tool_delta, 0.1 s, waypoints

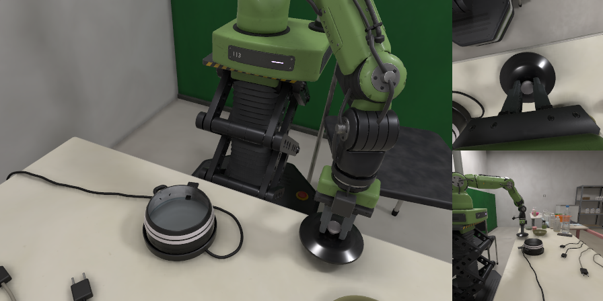R 215 474 390, 0 100 0, 91 0 -42, 25. Camera 1116, 1 60 80, 100 -2 0

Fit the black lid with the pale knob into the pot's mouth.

R476425439500500500475
